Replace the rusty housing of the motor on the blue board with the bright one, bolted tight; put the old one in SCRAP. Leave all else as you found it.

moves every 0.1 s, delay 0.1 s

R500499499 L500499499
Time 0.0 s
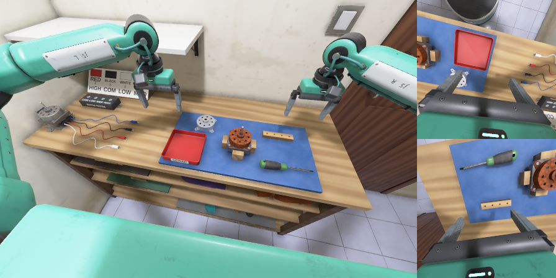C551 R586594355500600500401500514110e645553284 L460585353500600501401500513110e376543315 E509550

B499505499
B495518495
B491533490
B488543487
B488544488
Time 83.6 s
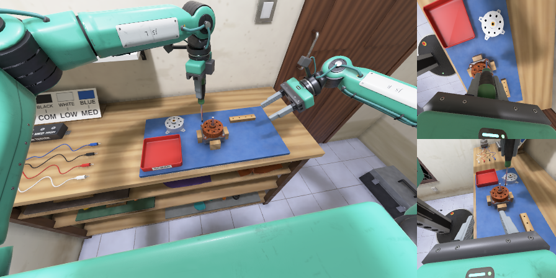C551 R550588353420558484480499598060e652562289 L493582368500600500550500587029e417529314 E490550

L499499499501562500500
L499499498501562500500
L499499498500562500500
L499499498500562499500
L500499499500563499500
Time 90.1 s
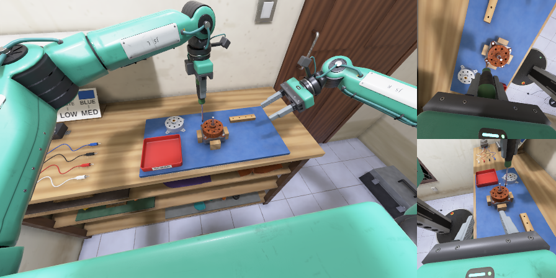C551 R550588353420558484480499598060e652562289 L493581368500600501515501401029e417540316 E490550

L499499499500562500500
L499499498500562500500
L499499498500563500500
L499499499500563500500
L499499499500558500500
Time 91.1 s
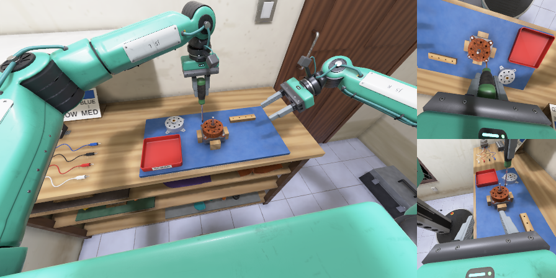C551 R550588353420558484480499598060e652562289 L493581368500600500404500474029e417543316 E490550

L499506499501535500500
L499509499500527500500
L499508499500506500500
L499504499500477500500
L499501499500453500500
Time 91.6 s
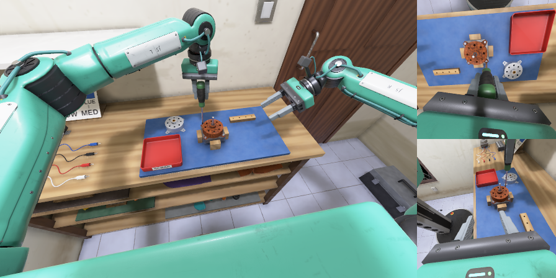C551 R550588353420558484480499598060e652562289 L493585368500600501400500494029e417545317 E490550

L499500499500440500500
L499500499500437500500
L499500499500436500500
L499500499500436500500
L499500499500436500500e501494499
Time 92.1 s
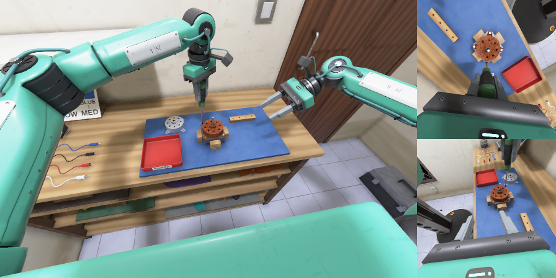C551 R550588353420558484480499598060e652562289 L493585368500600500460500408029e417543317 E490550

L499500499501437500500
L499500499501438500500
L499500499500438500500
L499500499500437500500
L499500499501437500500
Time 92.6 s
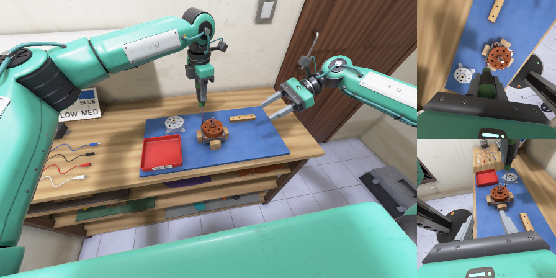C551 R550588353420558484480499598060e652562289 L493585368500600500565500424029e416540316 E490550

L499500499501438500500
L499500499500438500500
L499500499500437500500
L499500499500437500500
L499500499500438501500
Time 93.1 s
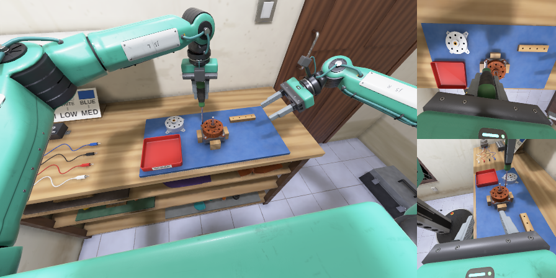C551 R550588353420558484480499598060e652562289 L493585368501600500597499526029e416538315 E490550

L499500499500438501500
L499500499501437501500
L499500499501437500500
L499500499501438500500
L499498499500442500500
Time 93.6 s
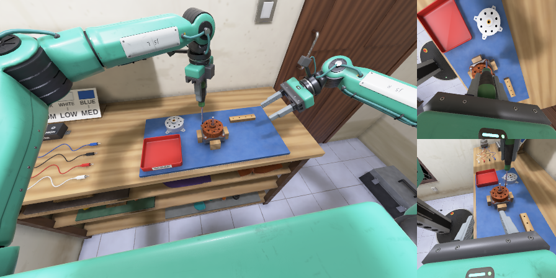C551 R550588353420558484480499598060e652562289 L493585368500600500519500598029e417534315 E490550

L499492499500462500500
L499486499500489500500
L500487498501522500500
L500494498501548500500
L499498499500560501500
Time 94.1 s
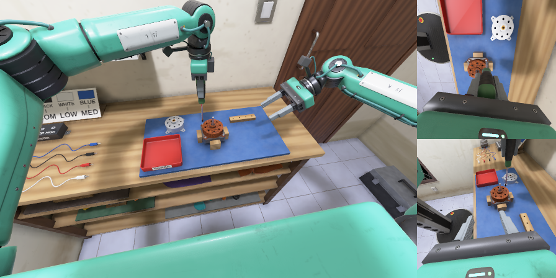C551 R550588353420558484480499598060e652562289 L493581368500600501519499598029e417532314 E490550

L499499499500562501500
L499499499500562500500
L499499498500563500500
L499499498500563500500
L500499498500562500500
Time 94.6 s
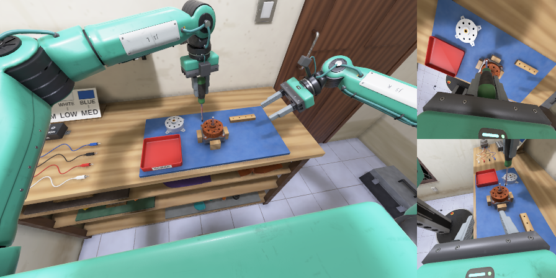C551 R550588353420558484480499598060e652562289 L493581368500600500597500526029e417536315 E490550

L499499499500562500500
L499499499500562500500
L499499499500563500500
L499499498500563500500
L499499498500563500500
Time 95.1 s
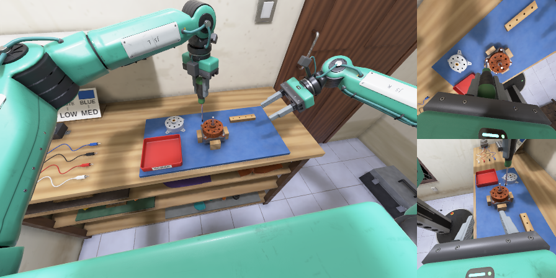C551 R550588353420558484480499598060e652562289 L493581368499600500565501424029e417539316 E490550

L499498499500562500500
L499499499500562500500
L499499499500562500500
L499499498500563500500
L499499498500563500500
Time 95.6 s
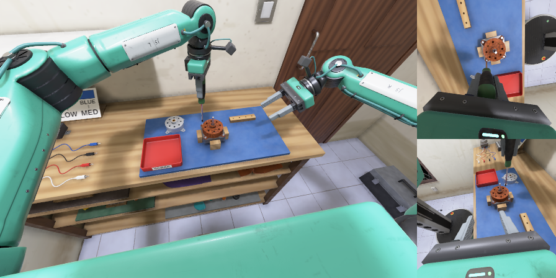C551 R550588353420558484480499598060e652562289 L493581368500600501460501408029e417542316 E490550

L499499498500562500500
L499499499500558500500
L500499499500538500500
hold
hold
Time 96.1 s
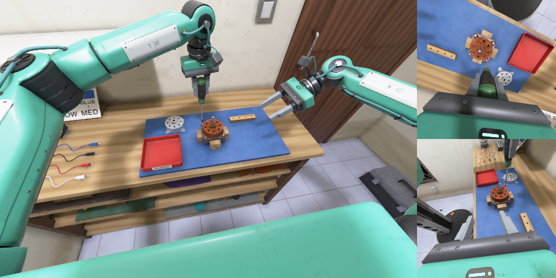C551 R550588353420558484480499598060e652562289 L493581368500600501407500463029e417543317 E490550

L499498499500500500500
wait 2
L499504498500519500500
L499508498500535500500
L498510498500528500500
L498507499500507500500
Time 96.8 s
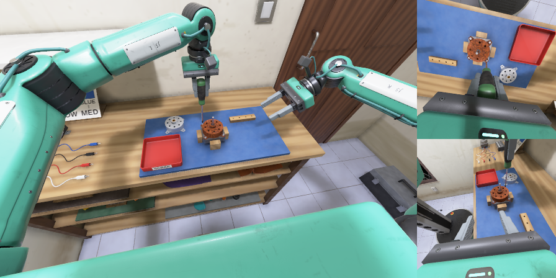C551 R550588353420558484480499598060e652562289 L493583368500600500400500493029e417545317 E490550

L499504499500477500500
L499501499500452500500
L499501499500440501500
L499501499500437500500
L499501499500436500500
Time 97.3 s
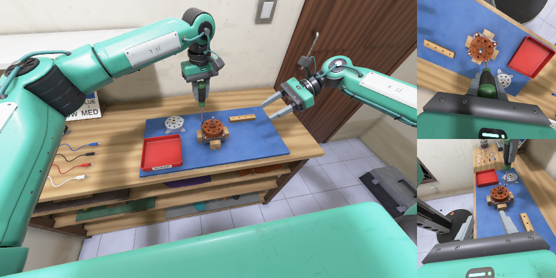C551 R550588353420558484480499598060e652562289 L493585368500600500423500436029e417545317 E490550

L499501498500436500500
L499501499500437501500
L499501499500437501500e503495500
L499501499500436501500
L498501498500436500500
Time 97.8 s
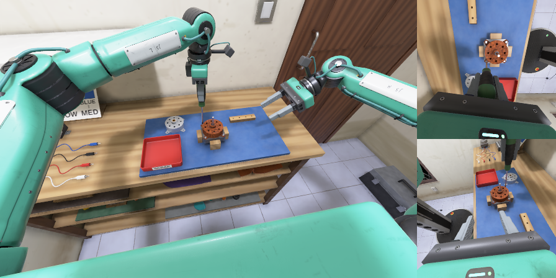C551 R550588353420558484480499598060e652562289 L493585368500600500524500403029e417542316 E490550

L498501498500436500500
L499501499500436501500
L499501499500437501500
L499501498500437501500
L499501498500436501500
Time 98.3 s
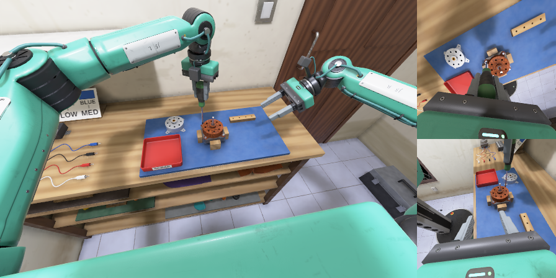C551 R550588353420558484480499598060e652562289 L493585368500600500598500480029e416540316 E490550

L499500499500436501500
L499500499499437501500
L498500499500437500500
L498500498500437500500
L499500498500437500500e503491499
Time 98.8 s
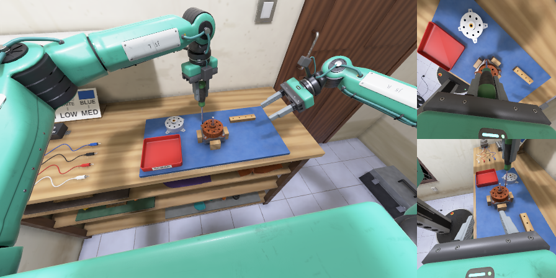C551 R550588353420558484480499598060e652562289 L493585368501600500560499580029e416537315 E490550

L499500499500437501500
L499499499500441501500
L499493499500462501500
L499486499500489500500
L499487498500521500500
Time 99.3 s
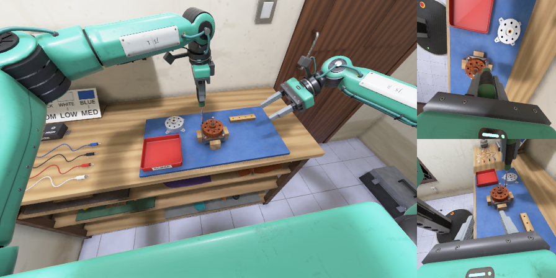C551 R550588353420558484480500598060e652562289 L493583368500600500475500597029e417532314 E490550

L499493498500545500500
L499499498500556500500
L499499499500557500500
L500499499500558500500
L500499499500558500500
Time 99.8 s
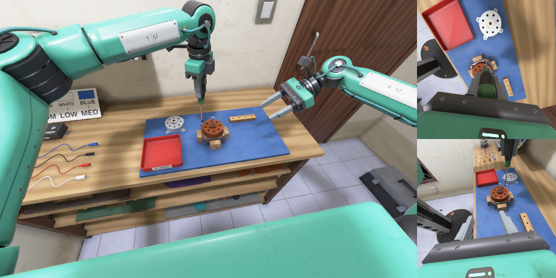C551 R550588353420558484480499598060e652562289 L493581368500600500555500584029e417535315 E490550

L499499498500558500500
L499499498500558499500
L499499499500558499500
L499499499500558500500
L499499499500558500500
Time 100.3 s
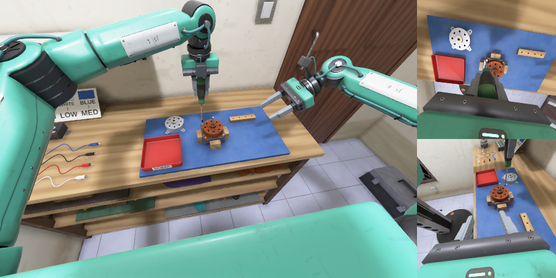C551 R550588353420558484480499598060e652562289 L493581368500600500600500495029e417538316 E490550

L499499498500558500500
L499499498500558499500
L499498499500554499500
L499499499500535500500
hold
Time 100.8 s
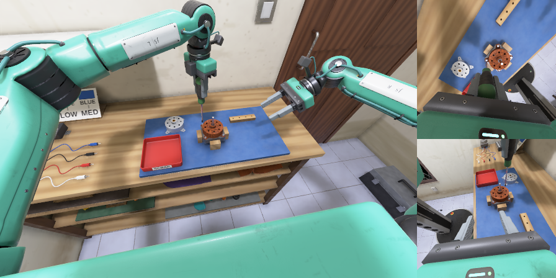C551 R550588353420558484480499598060e652562289 L493581368500600500551500414029e417541316 E490550

L499499498500502500500
hold
L499499499500503500500
L500503499500519500500
L501507498500533499500
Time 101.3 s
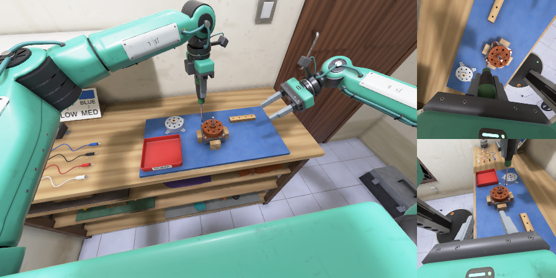C551 R550588353420558484480499598060e652562289 L493581368500600500542500409029e417541316 E490550

L500509498500526499500
L499507499501507500500
L499504499500480500500
L499501499500457500500
L499501499500446500500
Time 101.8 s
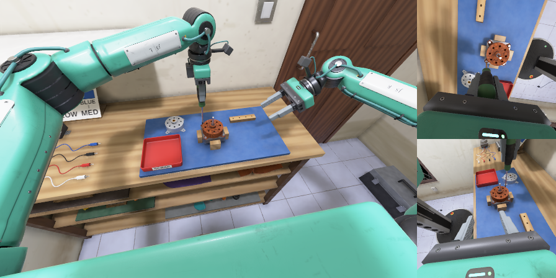C551 R550588353420558484480499598060e652562289 L493585368500600500533500406029e417543317 E490550

L499501499500444500500
L499501499500443500500
L499501499499443500500
L499501498499443500500
L500501498500443500500
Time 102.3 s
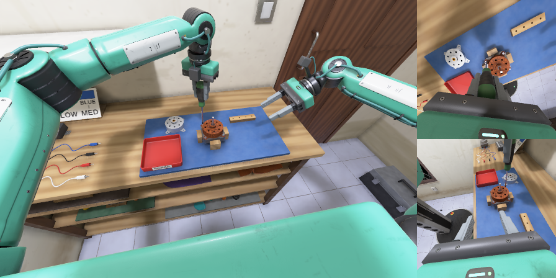C551 R550588353420558484480499598060e652562289 L493584368500600500597500477029e417541316 E490550

L500501498500443500500
L500501498499443500500
L499501499499443500500
L499501499499444500500
L499501498499444500500
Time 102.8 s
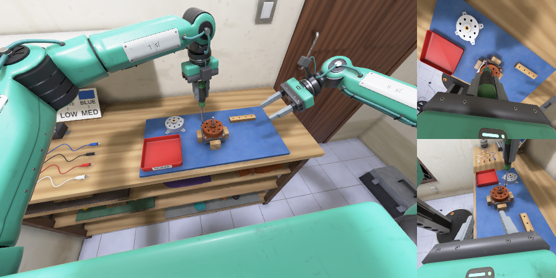C551 R550588353420558484480499598060e652562289 L493585368500600500572500570029e417539316 E490550

L500500498500443500500
L500500498500443500500
L500499499499447500500
L499493499499466499500
L499485499500490499500
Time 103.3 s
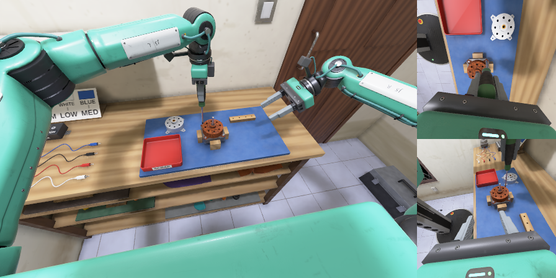C551 R550588353420558484480499598060e652562289 L493584368500600500484500599029e417536315 E490550

L499478498500522499500
L499478497500547500500
L500486496501559500500
L500494494501561500500
L500499491500561500500
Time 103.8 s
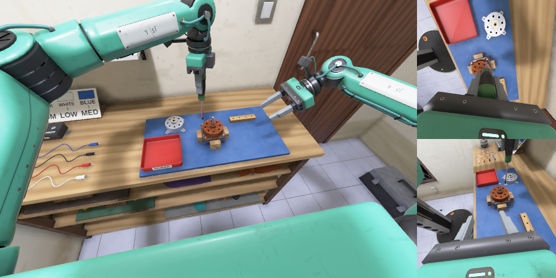C551 R550588353420558484480499598060e652562289 L494576367501600500544500590029e417534315 E490550

L501499490500561500500
L501499489500561500500
L502499488501561499500
L502499487500561499500
L501499487500561500500
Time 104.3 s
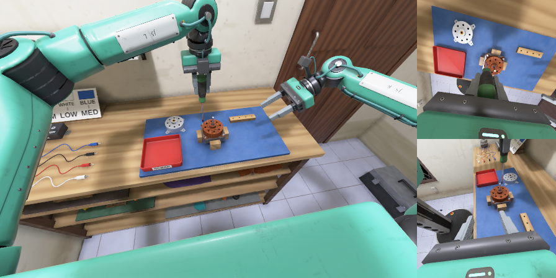C551 R550588353420558484480499598060e652562289 L495576363500600500600500502029e415537315 E490550

L501499487500561500500
L501499486500561499500
L501499486500561499500
L501499487500561499500
L502499488500561500500e499498499
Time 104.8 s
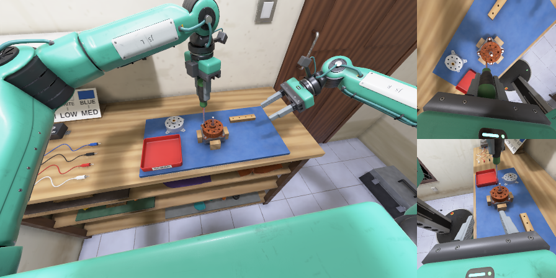C551 R550588353420558484480499598060e652562289 L496576356500600500547500412029e414541315 E490550

L502499488500561500500e499491498
L501498488501562500500e497494498
L501498489500562499500e498503500
L501499491500561499500
L501501492500561500500
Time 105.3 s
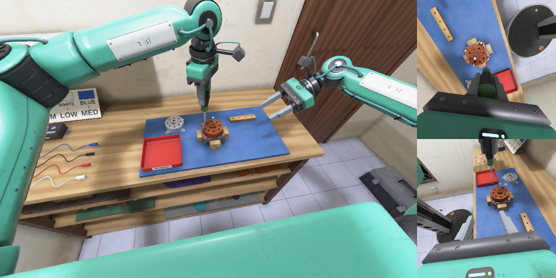C551 R550588353420558484480499598060e652562289 L497576351500600500443500418029e413540315 E490550

L500510495500561500500
L499517497500557500500
L499514499500537500500
L499505499500515500500
hold
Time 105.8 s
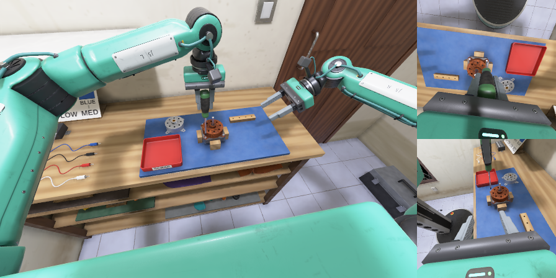C551 R550588353420558484480500598060e652562289 L497582350500600500400500492029e413545316 E490550

hold
L498502498501502500500
L498506498501504500500
L498509498
L499508499500497500500
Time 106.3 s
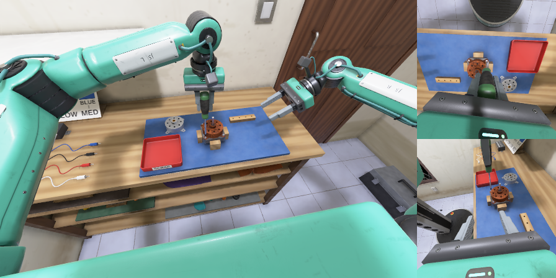C551 R550588353420558484480499598060e652562289 L497584350500600501400500496029e412546316 E490550

L499505499500476500500
L499501499500453500500
L499501499500440500500
L499501499500437500500
L499501499500437500500
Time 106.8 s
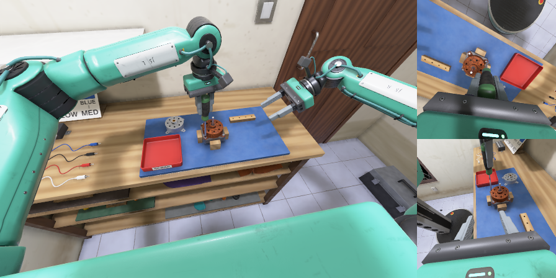C551 R550588353420558484480499598060e652562289 L497585350500600501424500435029e412546316 E490550

L499501499500437500500
L499501499500437500500
L499501499500437500500
L498501499500437500500
L498501498500437500500e498492498
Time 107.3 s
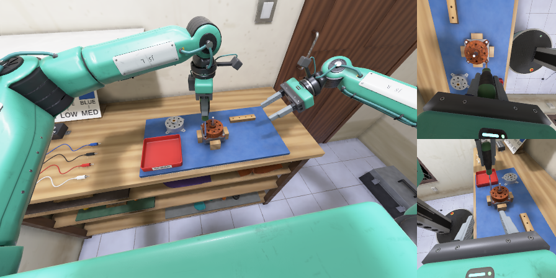C551 R550588353420558484480499598060e652562289 L497585350500600500525500403029e411543315 E490550

L499501498500437500500
L499501499500438500500
L499501499500438501500
L499500499500437500500
L499500499500437500500
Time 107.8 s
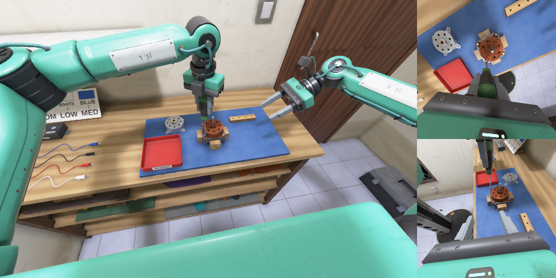C551 R550588353420558484480499598060e652562289 L497585350500600501598500480029e411538314 E490550

L499500499500437500500
L499500499500437500500
L499500499500438500500
L499500499500438500500
L499499499500442500500
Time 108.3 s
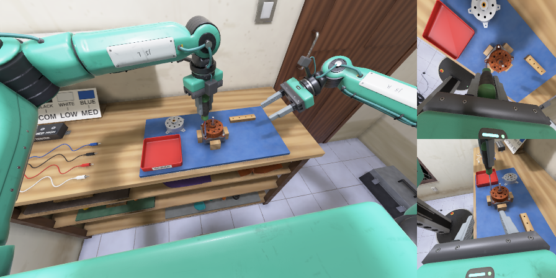C551 R550588353420558484480499598060e652562289 L497585350501600501561499580029e411534313 E490550

L499492499500462500500
L499485499500489500500
L500487498500522500500
L500494498500548500500
L499499499500560500500
